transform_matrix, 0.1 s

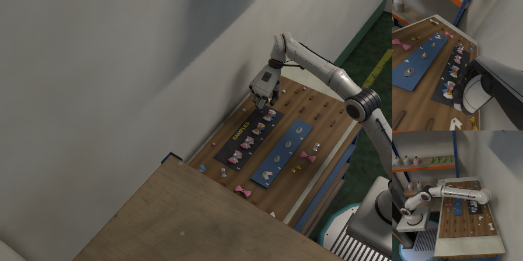R 699 -42 906, -6 1 -100, 11 99 0, 5, tips 24 48 155, 25 86 156, 9 61 105, -14 57 94, -31 56 85. Base. Camera 72 996 2332, 45 -42 -79, -78 -62 -12
matrix: -0.992 0.105 -0.063 0.699 0.105 0.994 0.012 -0.042 0.064 0.005 -0.998 0.906; gripper: 0.005; thumb: 0.024 0.048 0.155; index: 0.025 0.086 0.156; middle: 0.009 0.061 0.105; ring: -0.014 0.057 0.094; little: -0.031 0.056 0.085
base: 0.000 0.000 0.000

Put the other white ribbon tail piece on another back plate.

matrix: -0.975 0.217 -0.054 0.725 0.216 0.976 0.018 -0.080 0.057 0.006 -0.998 0.904; middle: 0.009 0.061 0.106; little: -0.030 0.056 0.085
